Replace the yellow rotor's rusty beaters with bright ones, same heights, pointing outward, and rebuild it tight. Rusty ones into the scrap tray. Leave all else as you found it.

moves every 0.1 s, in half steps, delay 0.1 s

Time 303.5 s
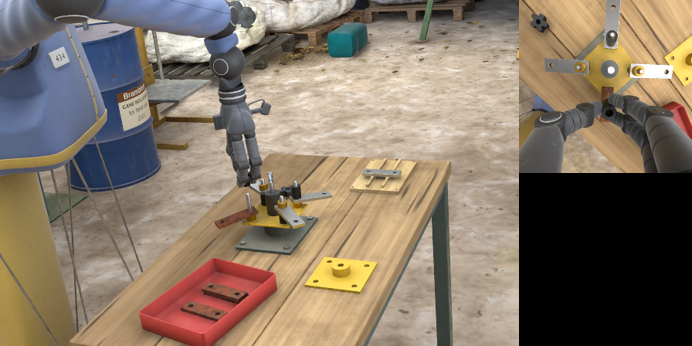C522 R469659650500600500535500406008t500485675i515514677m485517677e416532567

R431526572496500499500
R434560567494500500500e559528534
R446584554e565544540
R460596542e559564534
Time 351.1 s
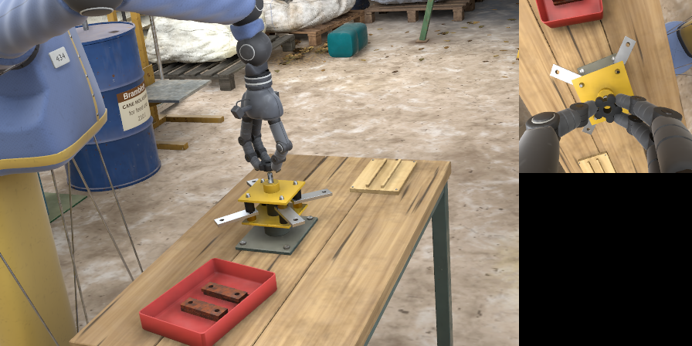C522 R486657652500600500434500575025t500476675i515524677m485524677e423534572

R500512500
R499514501500500500500
R500508503
R500500503
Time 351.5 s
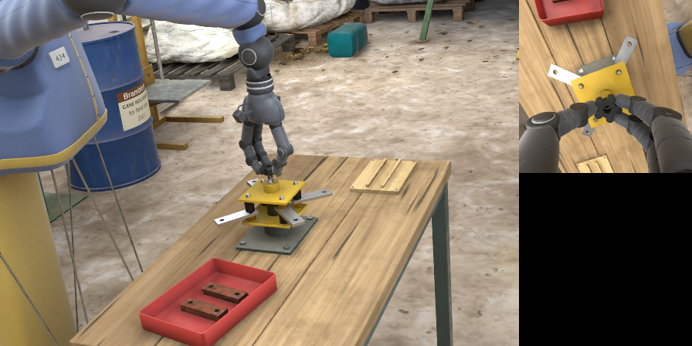C522 R486660652499600500434499575025t500476675i515524677m485524677e424536572

hold
hold
R499504501
R499510501
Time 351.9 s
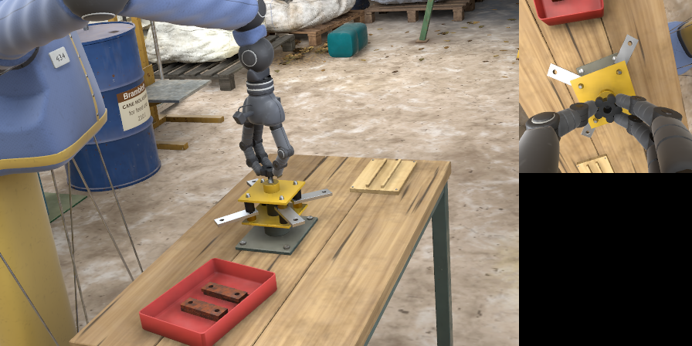C522 R486660652499600500434499575025t500476675i515524677m485524677e424537572

R500512503
R499510504
hold
R499500501
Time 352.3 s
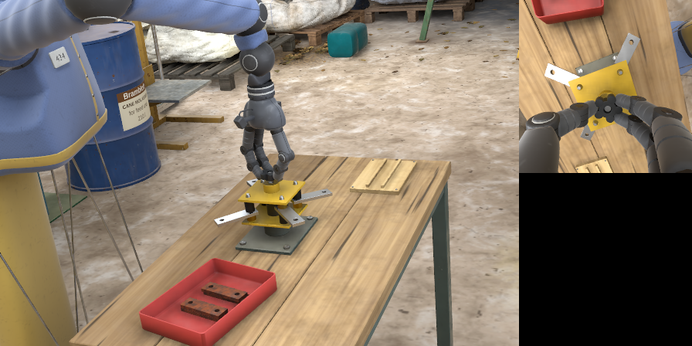C522 R486663652499600500434499575025t500476675i515524677m485524677e425538572

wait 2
R500498503t500504499i500496499m500496499
Rt500500499i500499500m500499500
R500496503t500498500i500502500m500502500
Rt500497500i500503500m500503500
Rt500496500i500504500m500504500
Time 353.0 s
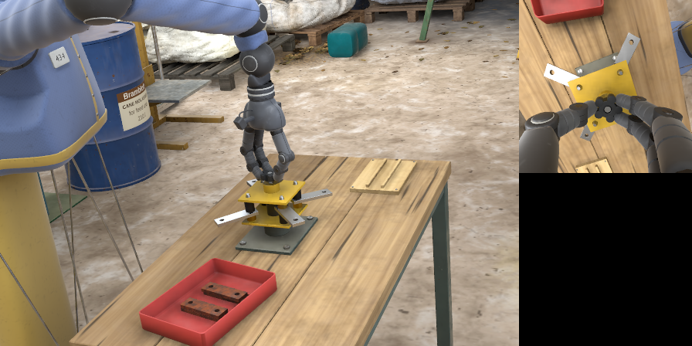C522 R486663652499600500434499575027t500475675i515525678m485525677e425538572

Rt500492500i500509500m500508500
Rt500492501i500510501m500510501
Ri500509500m500506501
R496498504t500496501i500503500
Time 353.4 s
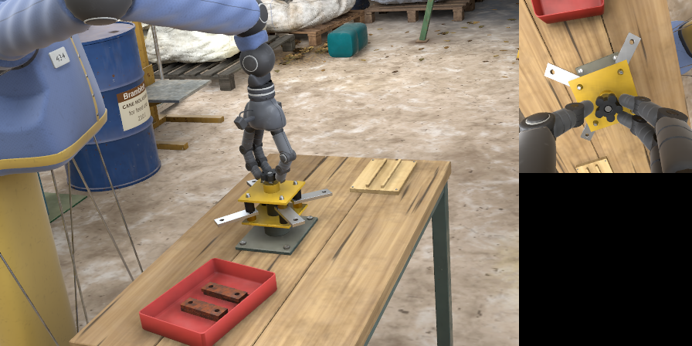C522 R486663652499600500434499575044t500467676i515534678m485534678e425538572

R487500513
R477502520i500498500
R463500509499500499500e489500492
R452498497e475502477
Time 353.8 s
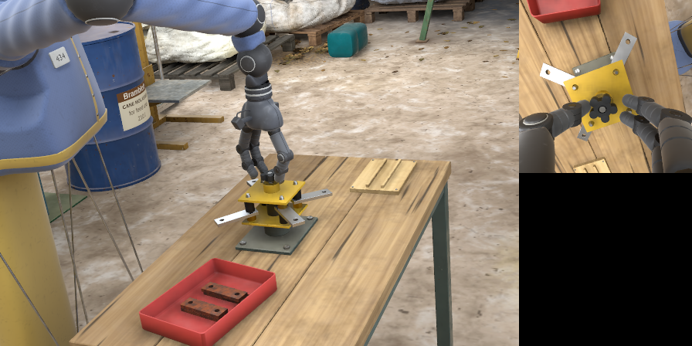C522 R484663654500600500434499575049t500464676i515536678m485535678e425539572

R448498504e480502483
R455498523t500505499
R475498542t500506499
R497498554t500507499
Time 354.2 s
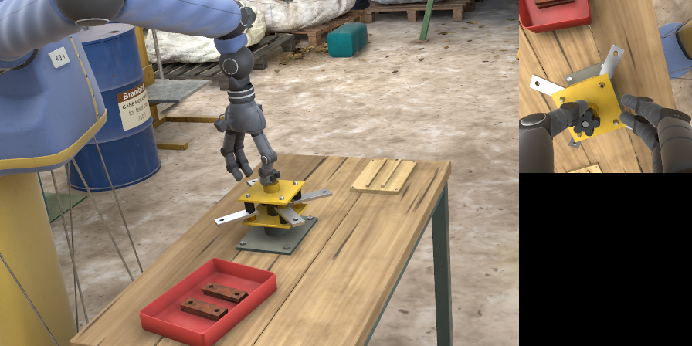C522 R473664656500600500434501575052t500460677i515534678m485535678e423538571

R526498557
R548498548t500502500
R557500525e528502525
R552502499t500493502e513500513
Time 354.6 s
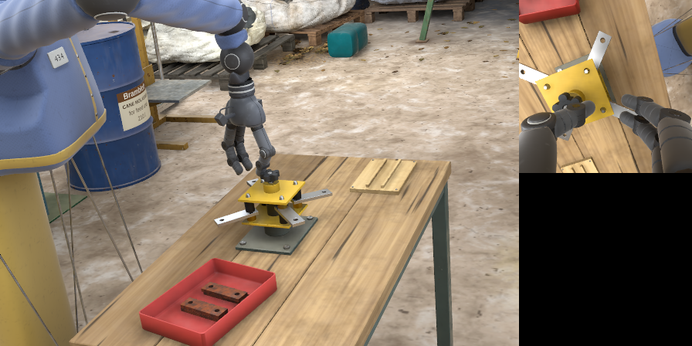C522 R479663666500600499435501576040t500472675i515534678m485535678e432537579

R535500473t500492502
R518496459t500491502
R496496451
R474498452t500494501
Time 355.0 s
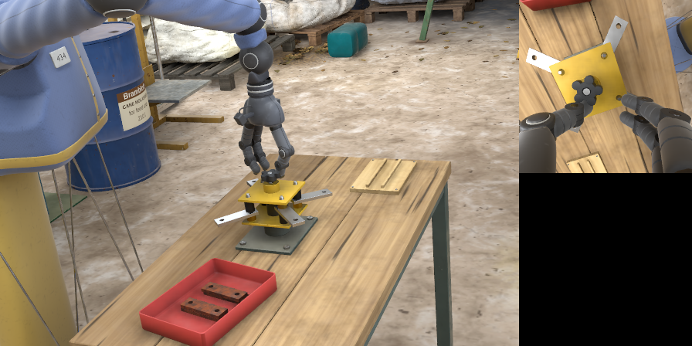C522 R486664660500600500434500575047t500465677i515534678m485535678e429538576

R456498465
R446498483
R449498506t500502499e482500484
R459498527t500504499
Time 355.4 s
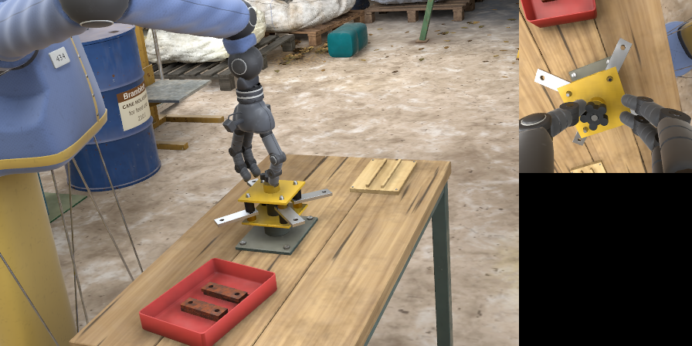C522 R477664653500600500434500575054t500458678i515534678m485535678e422538570

R480498545t500505499
R501498552t500507499
R530496555t500508499
R552498549t500505499
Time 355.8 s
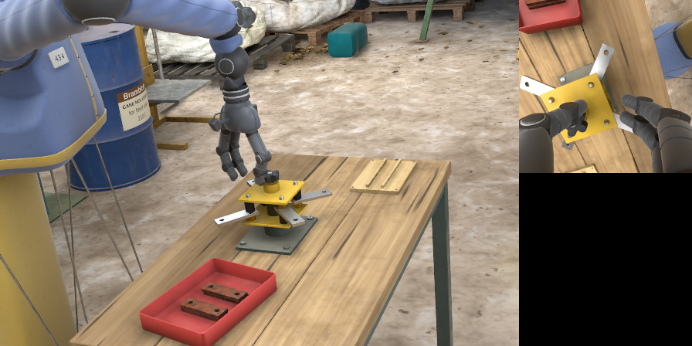C522 R472664659500600499436501577050t500462677i515534678m485535678e425538573

R561500524t500496501e528498528
R554502494t500493501
R535498470t500492502
R516496456t500493501
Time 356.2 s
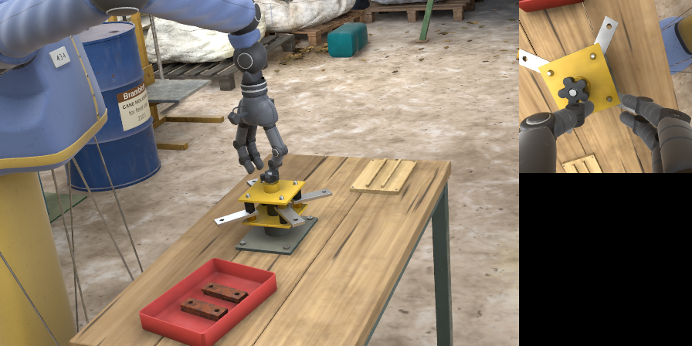C522 R485665665500600499434500575043t500469675i515534678m485535678e432538579

R493496451t500493502
R472496452t500495501
R455498466
R448498487t500502500e469502472
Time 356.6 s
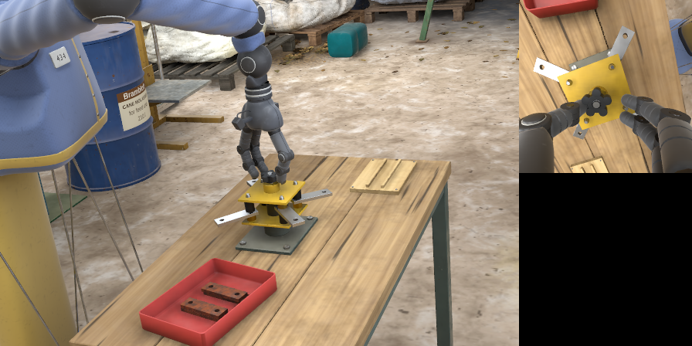C522 R483664654500600500434500575053t500459677i515534678m485535678e424539571

R452498511t500503499e486498489
R462498530t500505499e503500503
R483498545t500506499e521500518
R506498554t500508499
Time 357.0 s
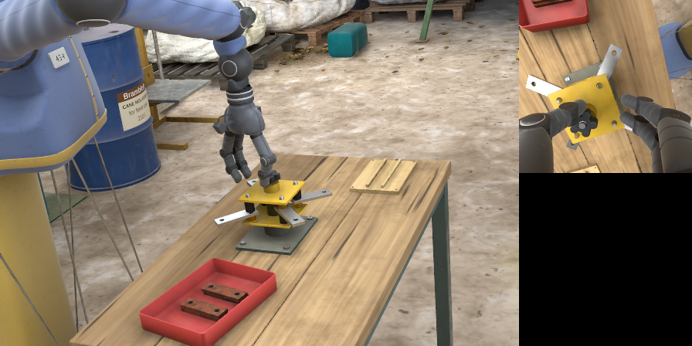C522 R474665656500600500434500575055t500457677i515534678m485535678e423538570

R533496555t500508499
R554498545t500502500
R559500517t500496501
R552500490t500493502
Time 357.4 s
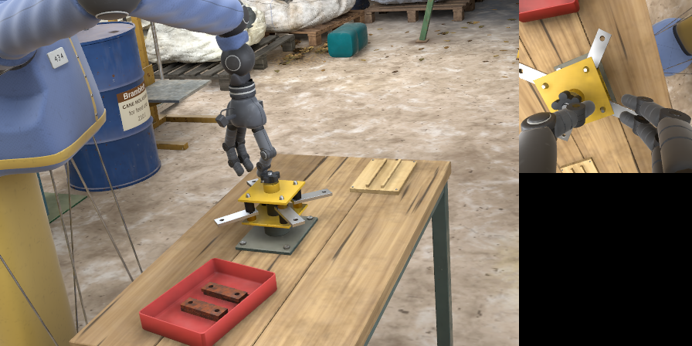C522 R479665666500600499435501576041t500471675i515534678m485535678e432538579

R534498469t500492502
R513498456t500492501e477502477
R490498451t500492501
R469496455
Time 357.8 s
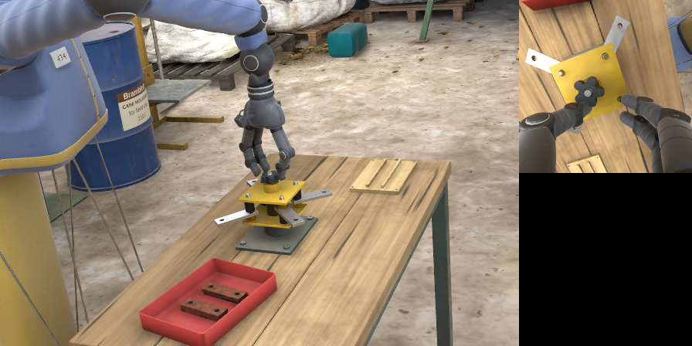C522 R486665661500600500434500575047t500465677i515534678m485535678e430538577

R453498468
R448498487
R453498513t500504500
R465498533t500505499e507496507
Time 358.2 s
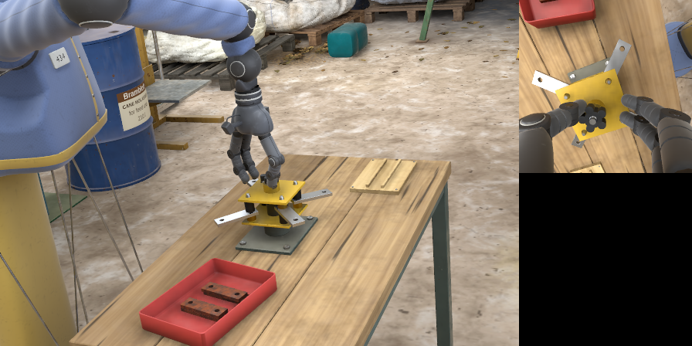C522 R476665653500600500434500575053t500459677i515534678m485535678e422539570

R485498547t500506499
R509498557t500508499
R535498555t500507499
R557498540
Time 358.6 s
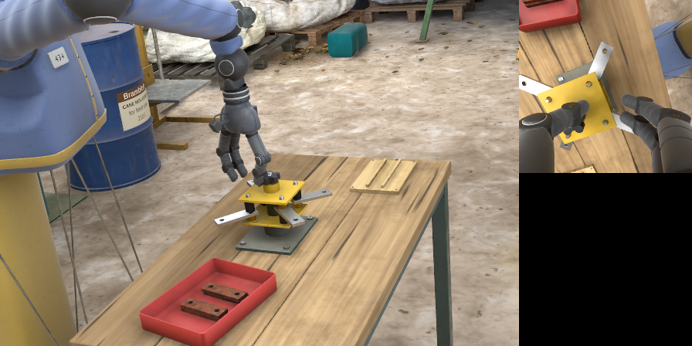C522 R473665662500600500435501576043t500469675i515534678m485535678e429538576

R558500513t500495501
R549500487t500492502
R531498466t500492502e489502489
R510496453t500492502
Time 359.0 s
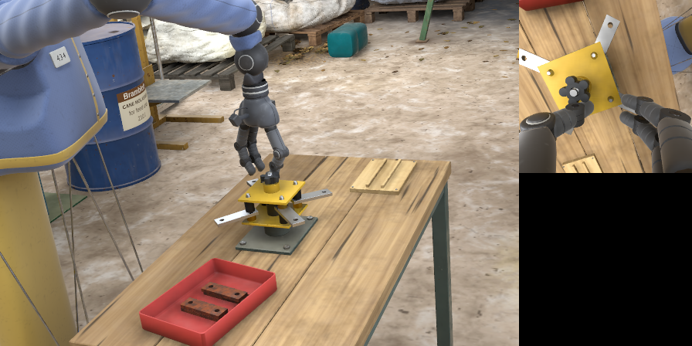C522 R484665665500600499434500575043t500470675i515534678m485535678e433539579

R486496449t500493501
R473498453t500496500
R489500469
R513498484t500502500
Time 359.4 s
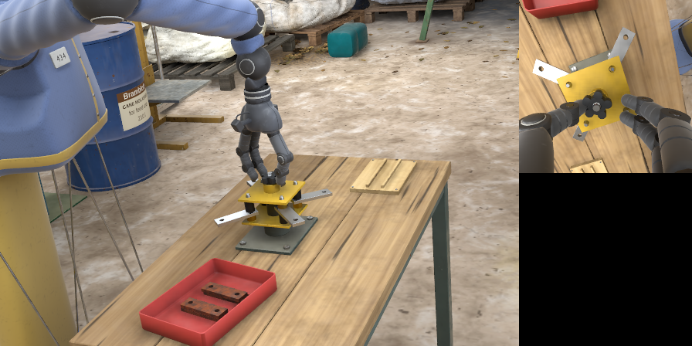C522 R483665654500600500434500575053t500459677i515534678m485535678e425539572

R517498497t500503500
Rt500504500
hold
hold
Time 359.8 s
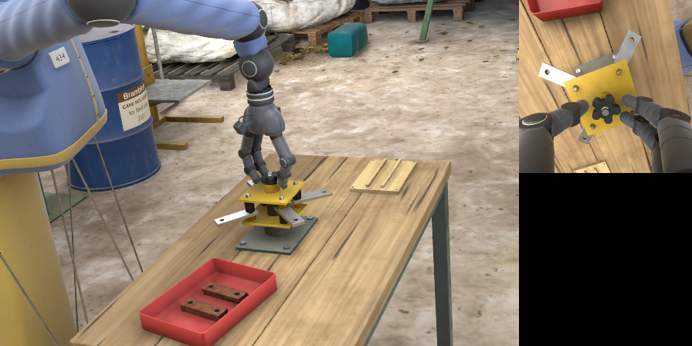C522 R486666653500600500434500575050t500462677i515534678m485535678e426539573

hold
hold
Rt500509499i500492500m500492500
R499496501t500513499i500489500m500488500
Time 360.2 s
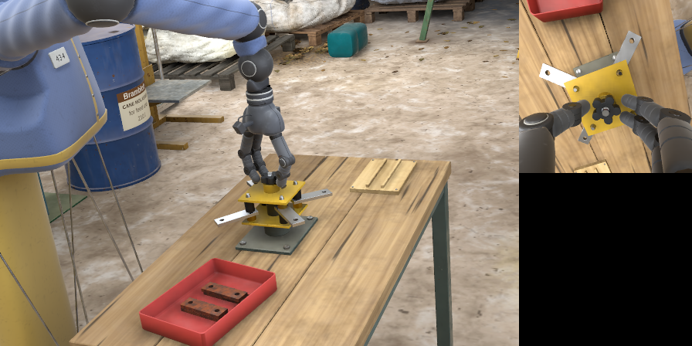C522 R485666653500600500434500575048t500464677i515534678m485535678e426539572

Rt500513500i500488500m500488500
Rt500512500i500488500m500488500
Rt500503498i500499499m500499499
Rt500510495i500495497m500494497
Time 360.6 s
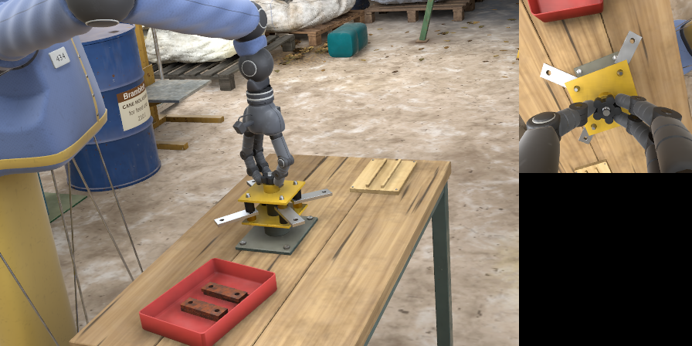C522 R486665652500600500434500575026t500474678i515523679m485523679e425539572

Rt500518492i500489495m500488495
Rt500520492i500488496m500487495
R497494503500514500500t500521492i500486496m500486495
R496490504500538500500m500486495e497502497
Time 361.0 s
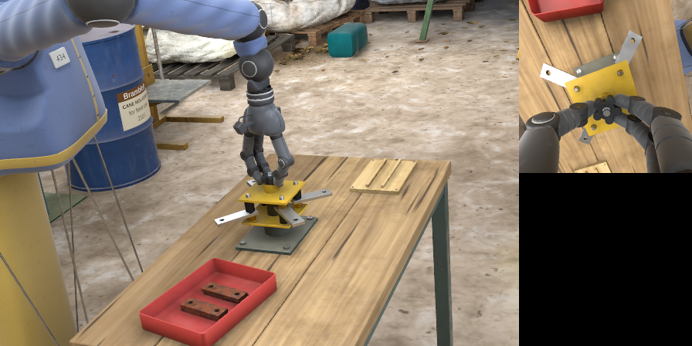C522 R486666652500600500434500575025t500475676i515522677m485522677e425539572

R496490504500558500500e497502497
R499490504500572500500
R499490504500572500500
R499490504499562499500
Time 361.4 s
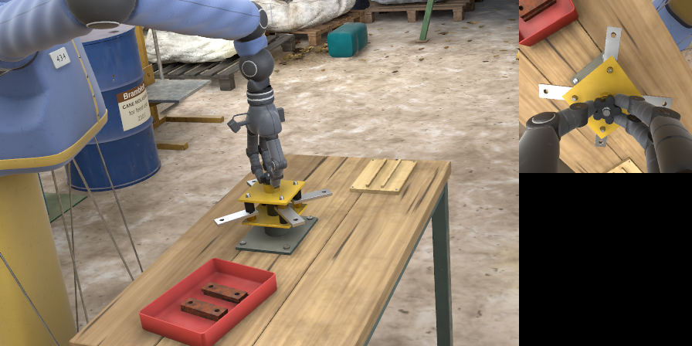C522 R485666652499600500474500597024t500475676i515522677m485522677e425541571

R499490504499550499500
R499492504500540500500e497506494
R499490504500534500500e499500499
R499490504500534500500
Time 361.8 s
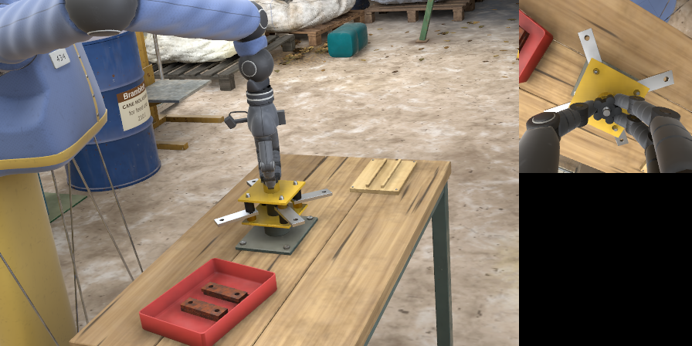C522 R485666652500600500506500600024t500475676i515522677m485522677e425543571

R499490504500534500500
R499490504499532499500
R500492506499530499500
R501492504500532500500
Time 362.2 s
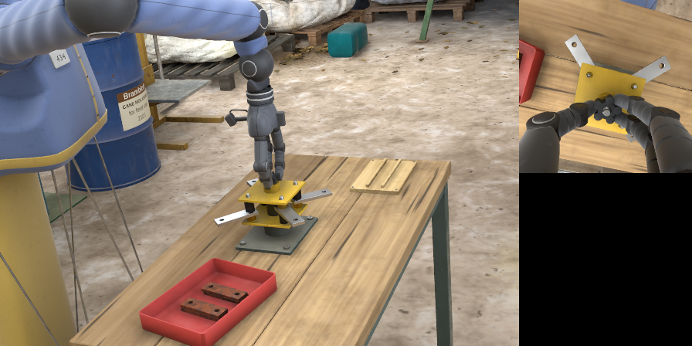C522 R485665652500600500530500595025t500475676i515521677m485523678e425544571

R501492504500532500500
R500492503499534499500e499500499
R500492503500528497500
R501492504501518499500
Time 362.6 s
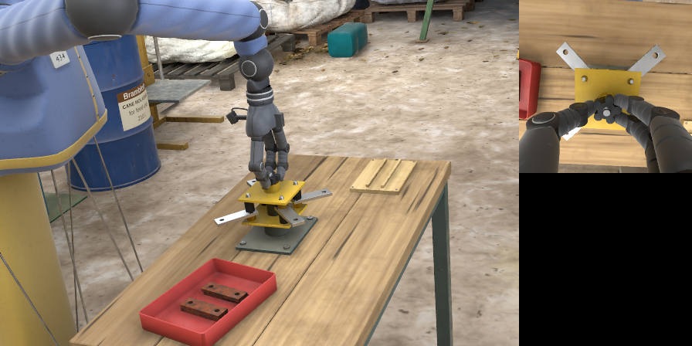C522 R485665652500600500546501589025t500475676i515521677m485524678e425544571

R501492504500510500500
hold
hold
R501490504t500511497i500494498m500492498
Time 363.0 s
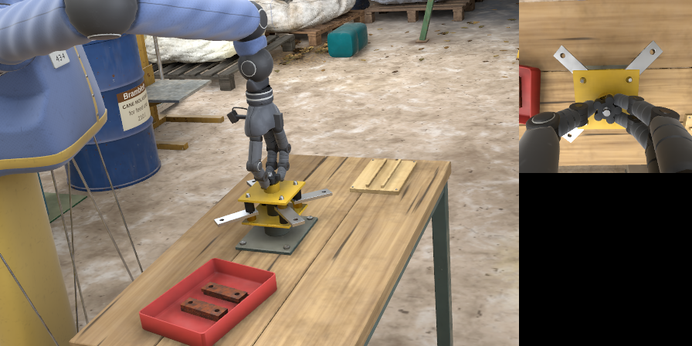C522 R485665652500600500550500587025t500475676i515521677m485524678e425544571

Rt500501500i500500501m500500501
Rt500499500i500502500m500502500
Rt500498499i500503499m500503499
Rt500498499i500504499m500504499
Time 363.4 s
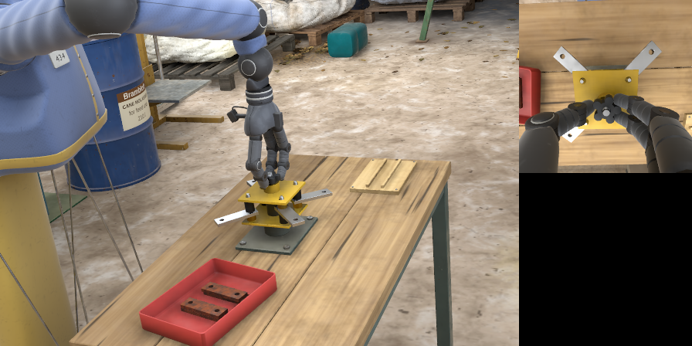C522 R485665653500600500551500586030t500471677i515522678m485525678e425544571

Rt500494499i500510500m500508500
R500496500t500493499i500513500m500508500
Rt500493499i500513500
Rt500498500i500505500m500503500
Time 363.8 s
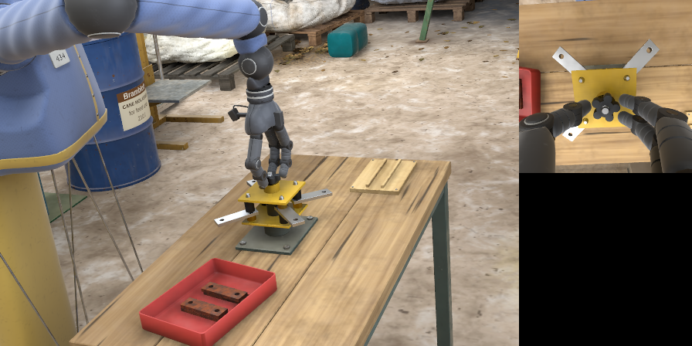C522 R486664653500600500552500585048t500463676i515535678m485533678e425544570

R497494503t500496500i500504500m500505500
R497482503t500489500i500510500m500513500e496478504
R499466501t500481500i500519500m500521500e492454508
R500446503e487450507
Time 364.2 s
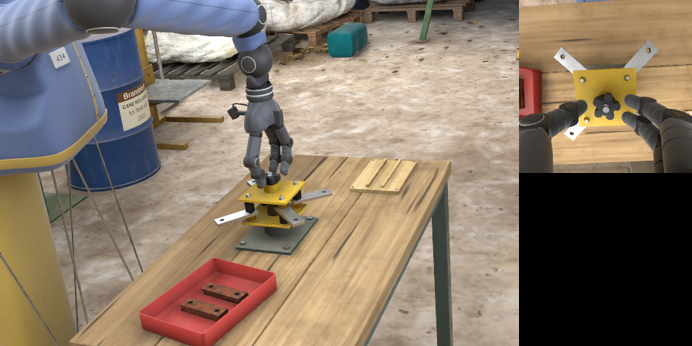C522 R485662652500600500553500585062t500456676i515542678m485541678e425542571

R503434503e484460501
R518432493i500504500m500504500e487470501
R535432484e492470506
R549428479e494450517
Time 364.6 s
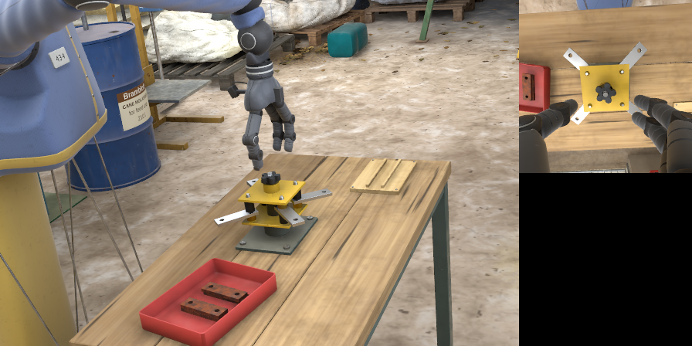C522 R490647651500600500552500585089t500444676i515555678m485555678e421530573

R552426479e494436525
R541440484e496454521
R523460491e499480510
R510482496e500496503
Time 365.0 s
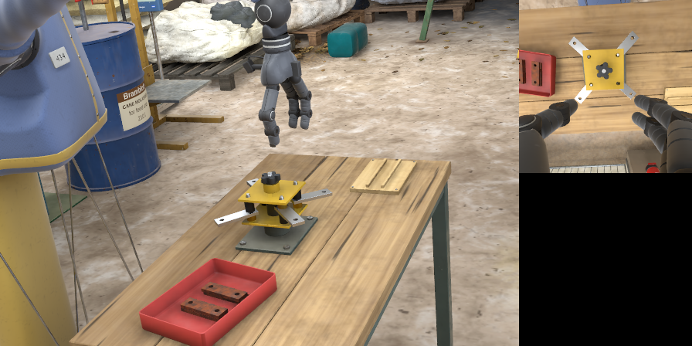C522 R498636647500600500552500585089t500444676i515555678m485555678e420520577

R501492499
hold
hold
hold
